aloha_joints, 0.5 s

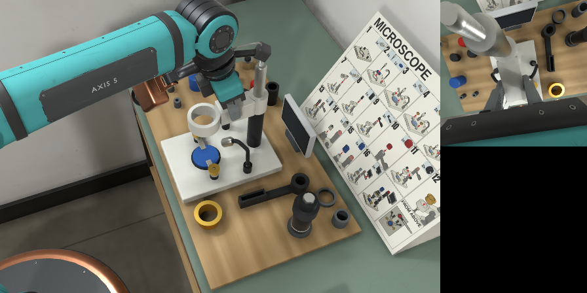R joints -29 -5 100 -3 73 -164, 585 279 190, 20 5 -98, 24 -97 0, 36. Camera 488 -284 864, 8 57 -82, 99 -14 -1
[-0.510, -0.082, 1.746, -0.057, 1.274, -2.860, 0.33]

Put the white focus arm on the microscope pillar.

[-0.510, -0.083, 1.758, -0.058, 1.260, -2.860, 0.44]
